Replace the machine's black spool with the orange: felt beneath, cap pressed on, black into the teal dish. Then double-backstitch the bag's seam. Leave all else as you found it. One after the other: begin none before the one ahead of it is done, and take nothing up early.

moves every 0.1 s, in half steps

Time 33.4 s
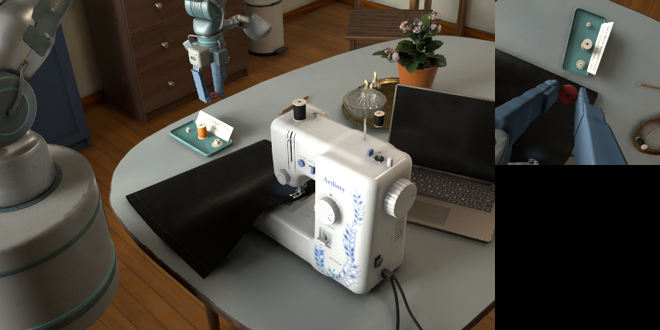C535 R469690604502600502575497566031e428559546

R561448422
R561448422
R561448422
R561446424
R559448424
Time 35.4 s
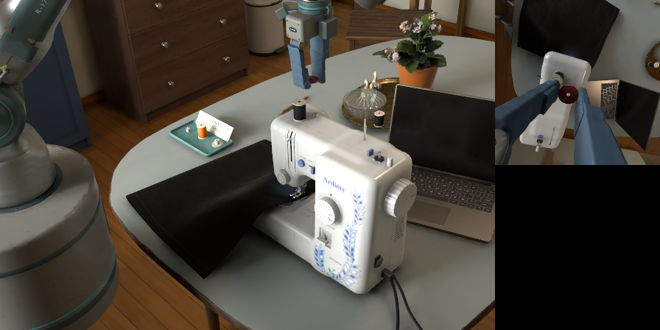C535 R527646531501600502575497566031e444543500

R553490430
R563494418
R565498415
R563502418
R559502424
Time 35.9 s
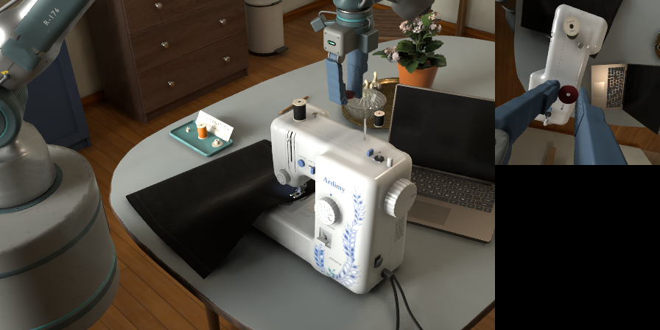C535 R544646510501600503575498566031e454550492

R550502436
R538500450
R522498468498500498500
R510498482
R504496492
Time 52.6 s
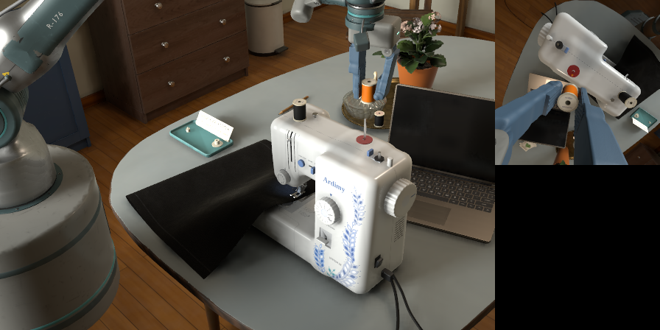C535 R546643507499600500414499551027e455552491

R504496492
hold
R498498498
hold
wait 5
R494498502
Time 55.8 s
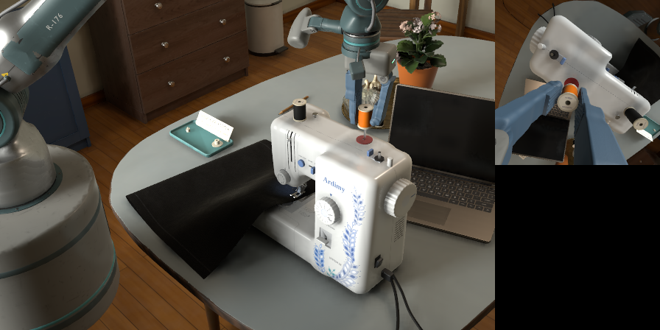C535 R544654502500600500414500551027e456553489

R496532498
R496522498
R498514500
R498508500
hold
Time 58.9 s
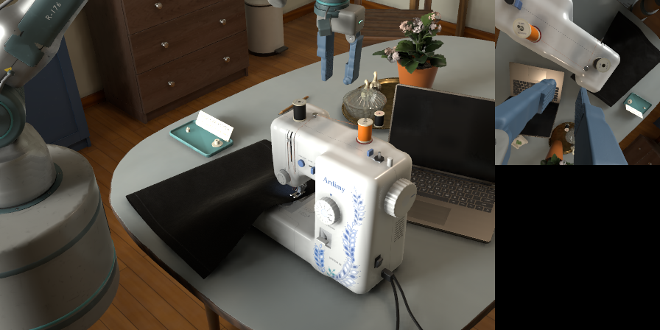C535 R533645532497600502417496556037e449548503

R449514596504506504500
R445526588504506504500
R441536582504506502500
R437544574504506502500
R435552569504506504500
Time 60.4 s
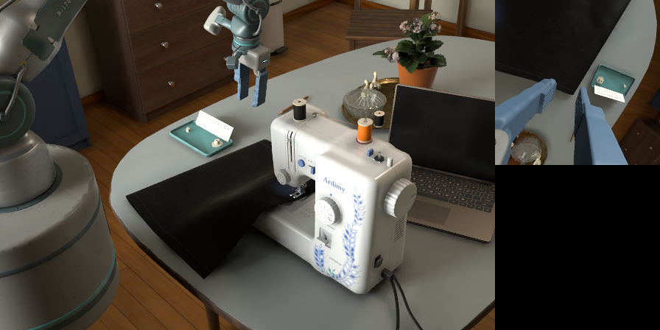C535 R484687593489599510429485569037e439560536

R434558563504506504500
R434560561504506504500
R436560560504506502500
R438562556504506502500
R446566548504506502500
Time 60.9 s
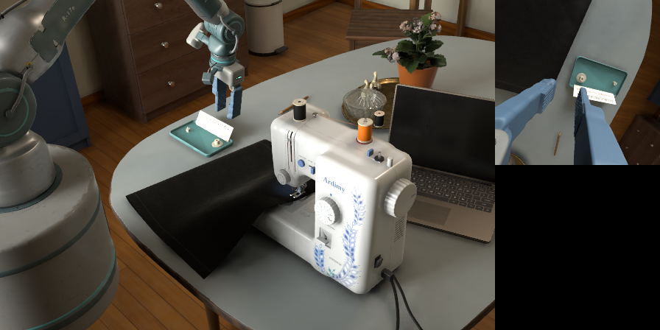C535 R467704610487598513434482572037e435571549

R458570536504504502500
R474566522502502502500
R488556510
R496536502
R500518498
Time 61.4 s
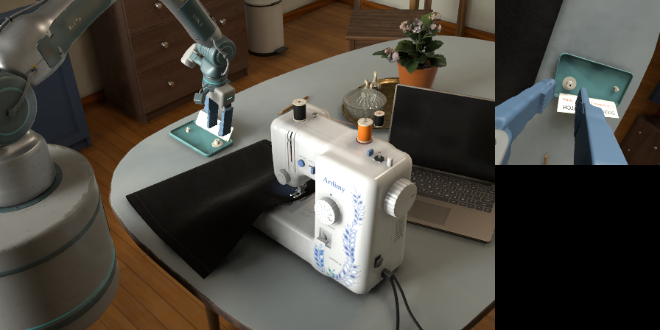C535 R461721616486598514435480574037e435583556

R500508498
R500504498
hold
hold
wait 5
R502496496
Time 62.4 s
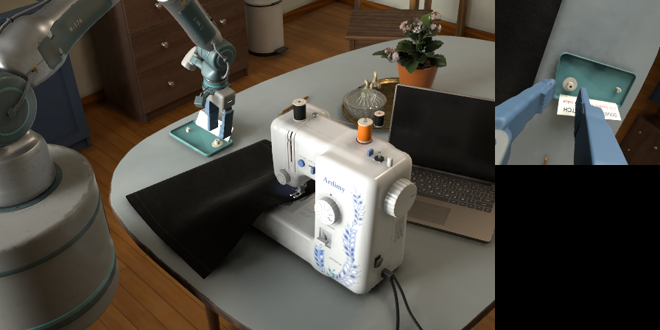C535 R461722616486598515435480574037e435585557

hold
R502498496
hold
hold
R498506500500500500484
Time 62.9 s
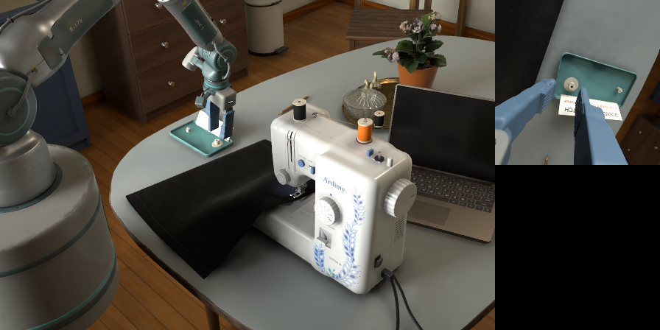C535 R461722616486598515435480574037e435585557

R496518500
R496532500502500500500
R496538500
R498532500
R500522498
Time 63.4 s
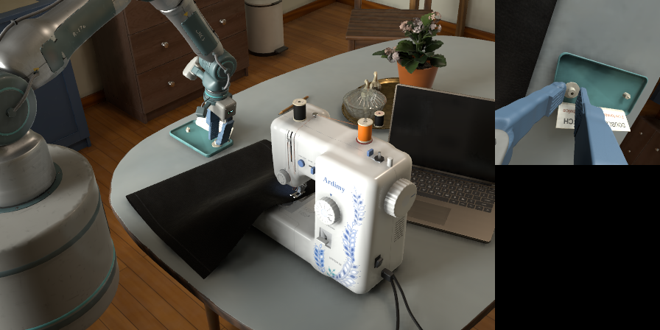C535 R461730616486598515435479573021e436591558

R502514496
R502510494
R500506496
R500504498
R500504498500500500480
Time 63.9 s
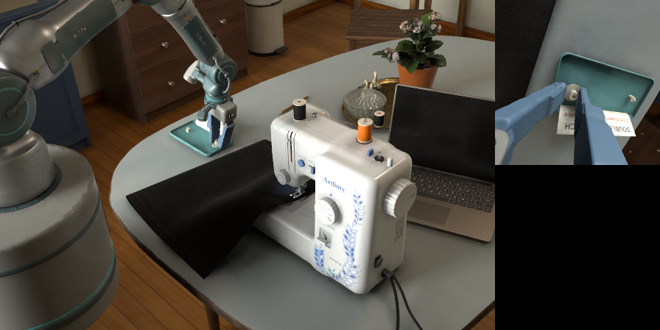C535 R461732616487598515435480574020e436593559

hold
hold
hold
hold
hold
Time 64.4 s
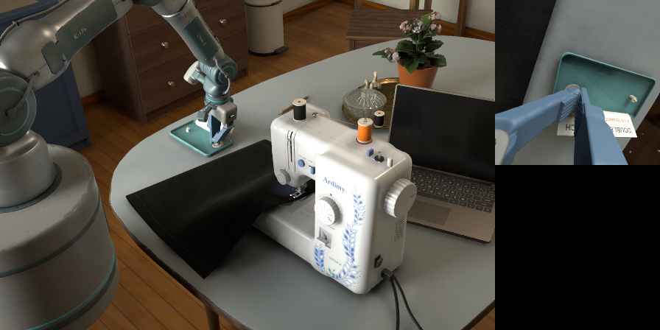C535 R461733616487598515435480574000e437593559

hold
hold
R498492498
R498486500500500500520
R496486500504500504500
R496492500508500508500
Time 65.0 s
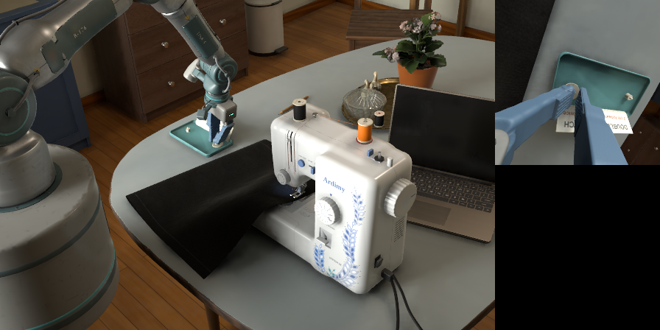C535 R460731617485597517436477573012e437592558

R498500498
R502514496502500502500
R502522496
R502524496
hold
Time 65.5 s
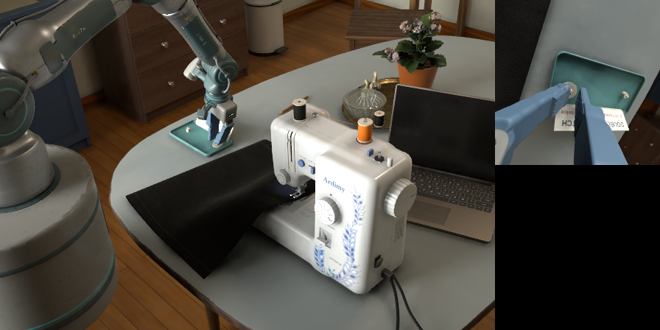C535 R460731617483597519436475573014e437593558

hold
hold
R502510494
R502502494
R504496492
R504496492
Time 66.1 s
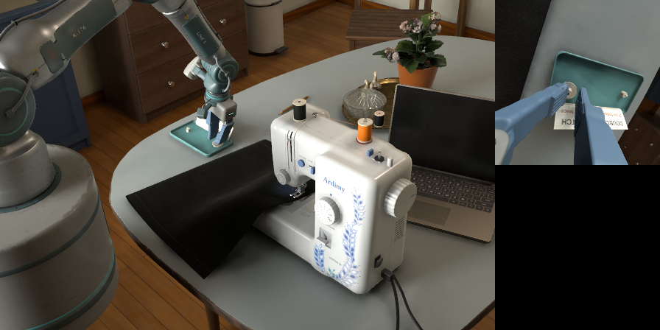C535 R460730617483597518436475573018e437591558

R502498494
hold
hold
hold
hold
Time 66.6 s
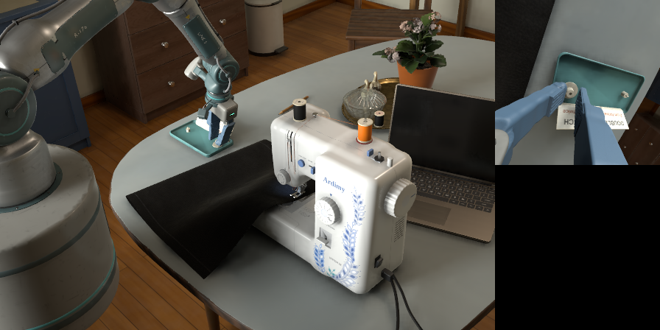C535 R461730616483597519436475573020e438591557

hold
R500504498
R500512498502500500500
R500514496
R500510496
R500506498
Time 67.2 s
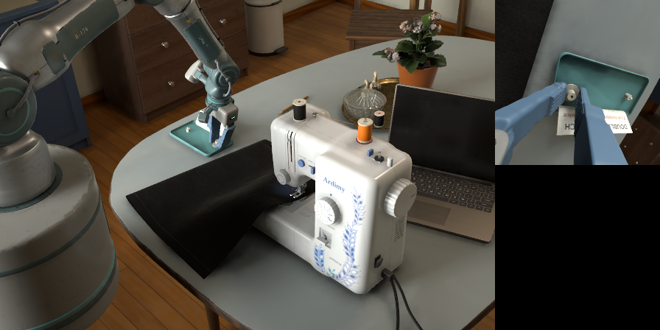C535 R461733616483597520436474573019e438593558

R500506498
hold
hold
hold
R500500496
R500498496500500500495
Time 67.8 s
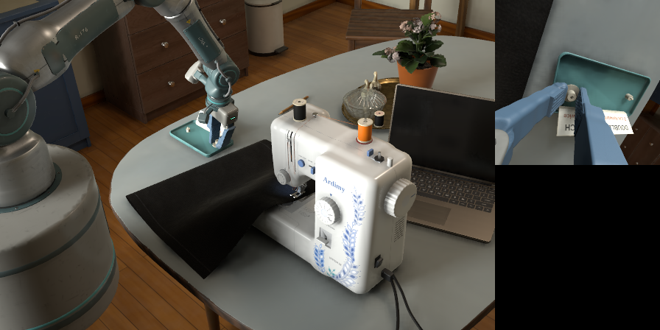C535 R461733616483597519436474573019e438593558

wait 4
R500500498
R500502498
hold
hold
hold
R500502498500500500495
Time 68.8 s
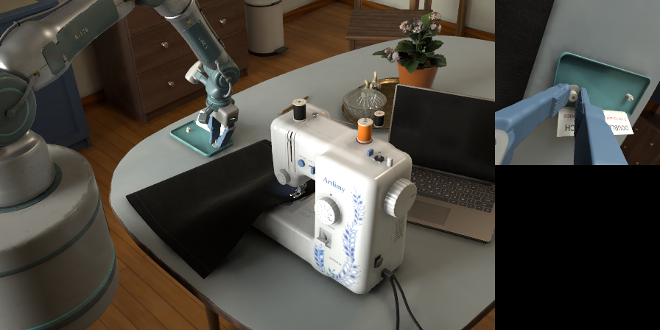C535 R461733616483597519436474573014e438594558

hold
hold
R498504498
hold
hold
R498492498
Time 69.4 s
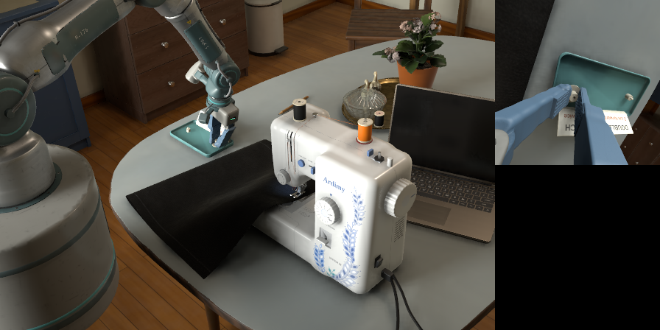C535 R461733616483597520436474573012e438594558

R498474498
R498444500
R500420496
R504410492
R512410482
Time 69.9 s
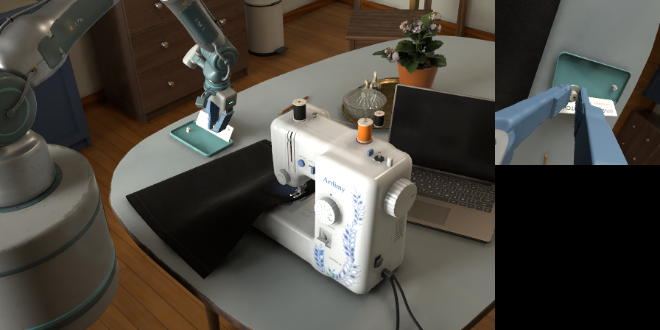C535 R461718616484597520436474573012e436581554

R526416466
R538422452
R548428440
R553432432
R555434428
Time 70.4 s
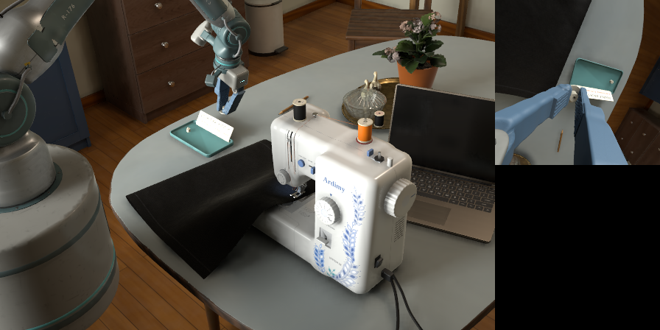C535 R472698603483597520436474573012e439565542

R555432428
R555432430
R553432430
R553432430
R553432430
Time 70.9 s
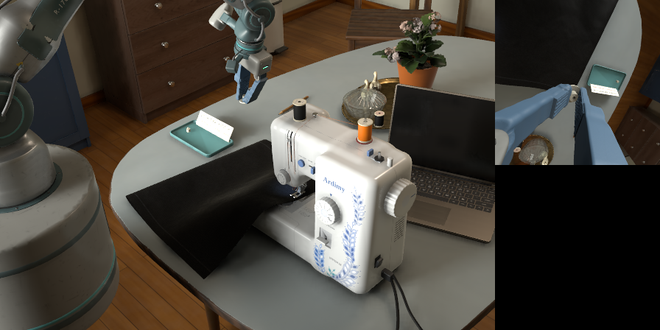C535 R485682586483597520436474573012e441554527

R555432432
R553432432500500500500
R553432430
R553432430
R553432432
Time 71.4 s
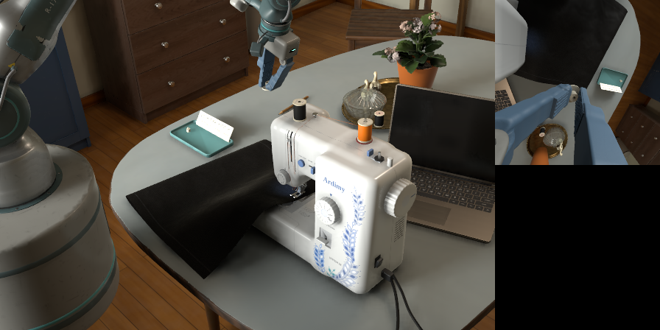C535 R501663565483596521436473572012e443547513

R553434432
R553436430
R555440428
R557448426
R561456422
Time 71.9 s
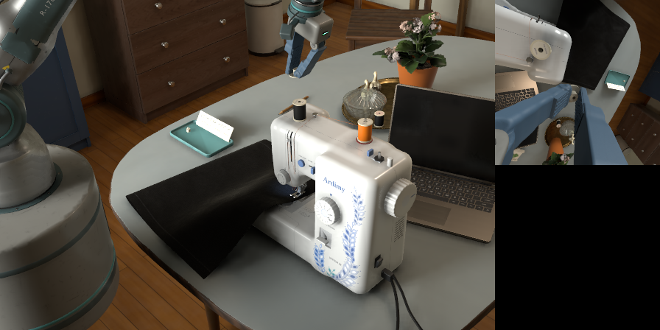C535 R515648547483596520436473572012e446545502

R563470418
R565482415
R565492415
R565498415
R563500418
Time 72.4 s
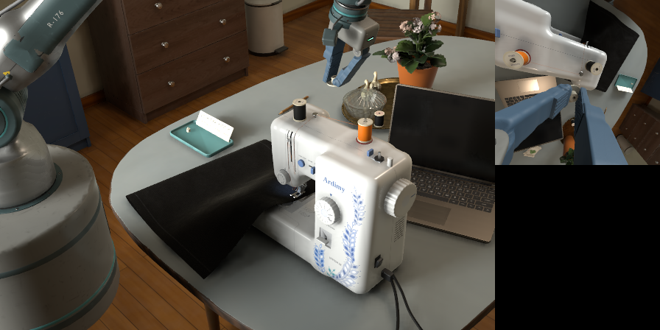C535 R535643522482596520436473572012e456553492

R559502424
R550502436
R538500450
R522498468
R510498482
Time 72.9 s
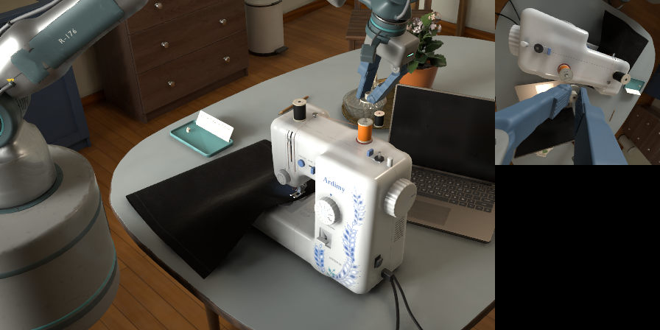C535 R547643507482596520437473573012e465563485

R504498490
hold
R498498498
hold
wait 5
R494496502
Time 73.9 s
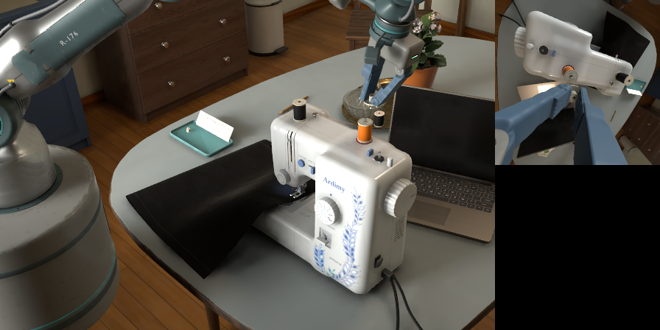C535 R549644505483596520436474573012e466565484

hold
R494496502
hold
hold
R492504494502500502500
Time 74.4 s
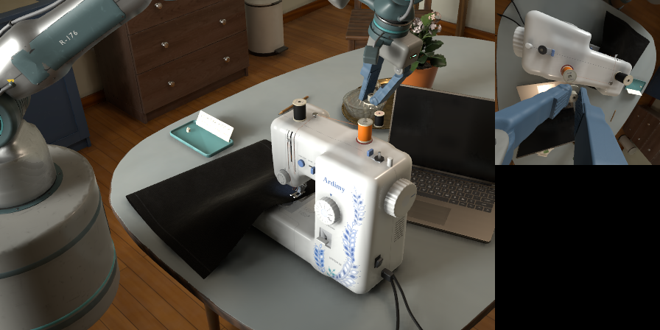C535 R548644505483596520436473573012e465564485

R486512488502500504500
R482518482504500506500
R480518482
R484518486502500504500
R492514494
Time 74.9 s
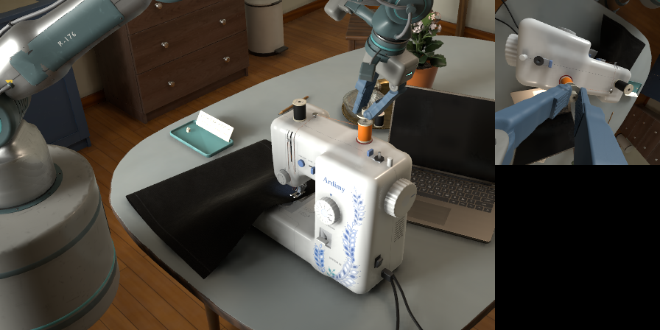C535 R545649502479595523438469572012e465564482

R496512498
R496510500
R496508500
R496508500
hold
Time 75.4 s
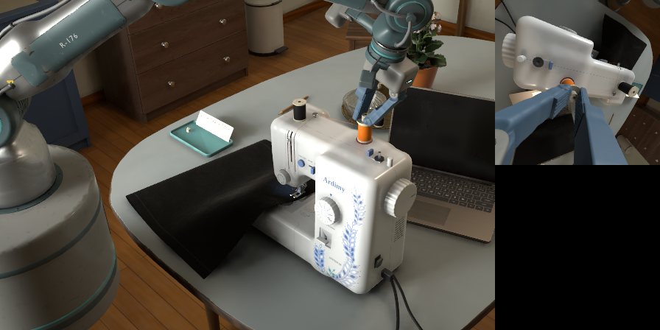C535 R545652502479595523438469572012e466566482

hold
R496504500
R496510500
R496514500
R496520500
R494522500
R494526500
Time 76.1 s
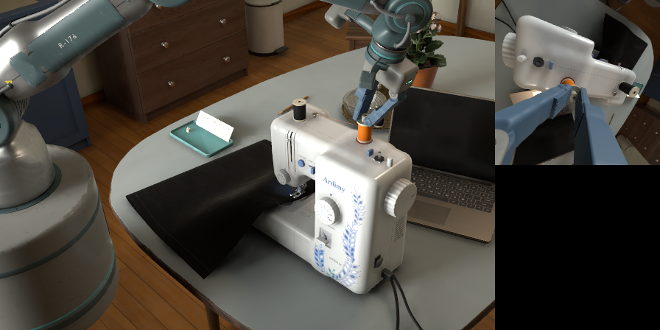C535 R545652502479595523437469572012e467566482

hold
hold
R494518500
R494510500
R494502500
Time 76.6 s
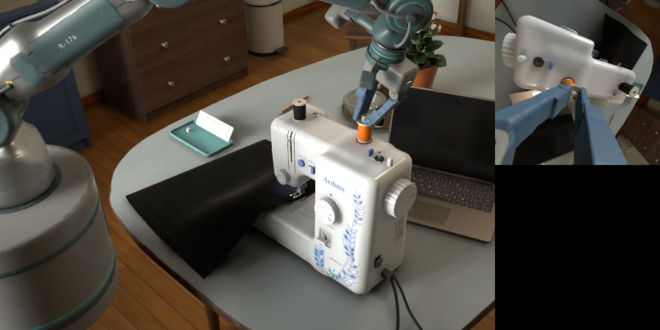C535 R545652502479595523438469572012e467566482

R494496500
R494494500
hold
hold
R494496500500500500512
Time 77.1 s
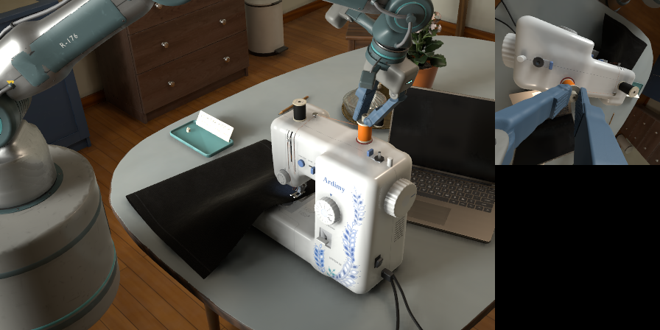C535 R545652502479595523438469572012e466565482

hold
hold
hold
hold
hold
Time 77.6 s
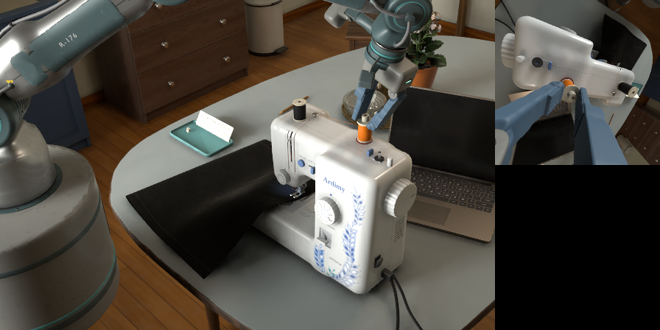C535 R544652502478595523438469572024e466565482

hold
hold
R496488502
R494476504500500500520
R492464506
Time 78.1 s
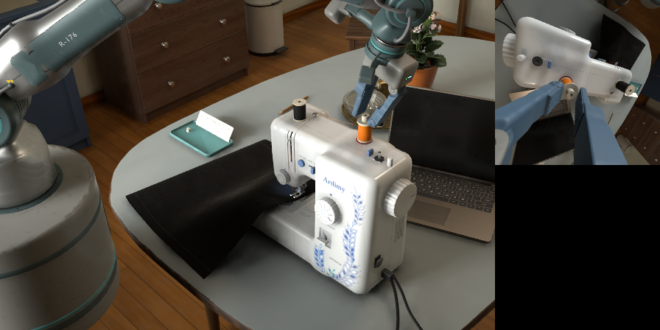C535 R544649502478595523438469572032e466565482

R488458508498500498500
R474466518494504494500
R458478532490510492500
R438484552486514490500
R426484565484516488500
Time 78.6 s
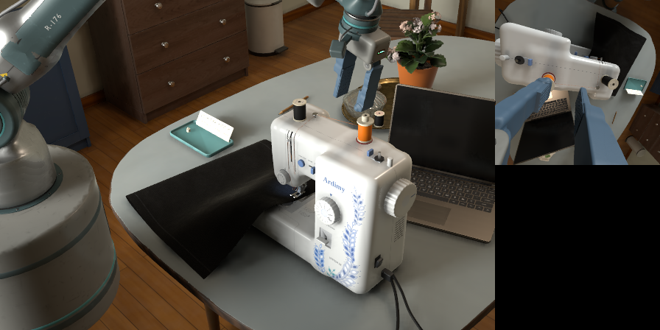C535 R535643511486598516442479579044e456552487

R421482569482516486500
R424480563482516486500
R436484554484514488500
R448492544486514490500
R462506530490510492500
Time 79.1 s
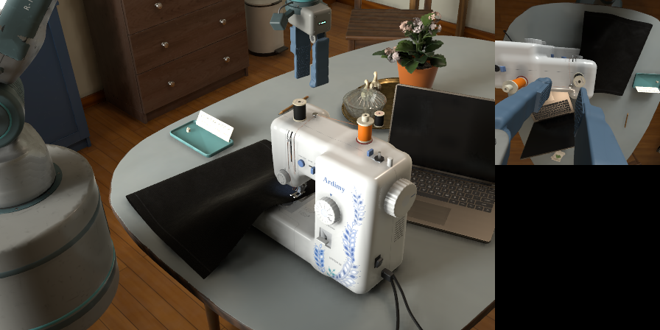C535 R518640526499600501453498588044e437537497

R472516520494506496500
R480530514
R486542510
R492534506
R494520502
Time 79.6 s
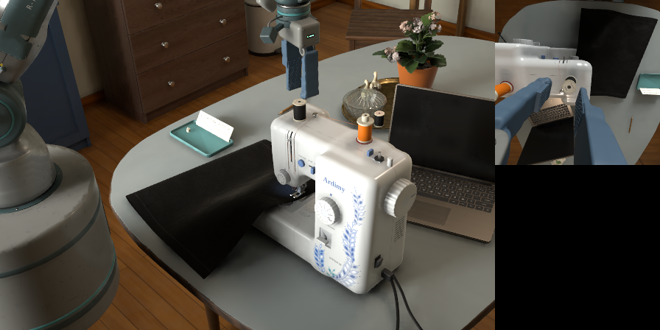C535 R515648529499600499454500589044e437537500

R496508500
R496504500
hold
R496498500500500498500
hold
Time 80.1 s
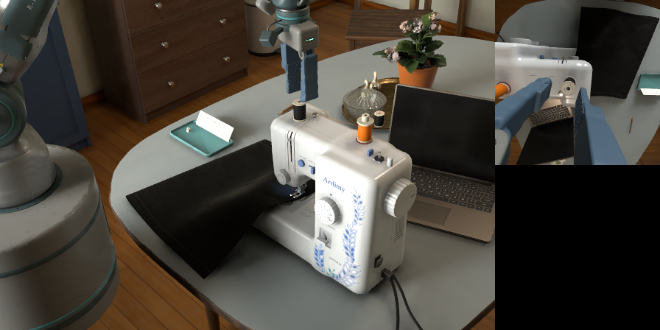C535 R515650529500600499454500589044e437538500

hold
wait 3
R498508498
R500520496500500500493
R500534494
R498540496
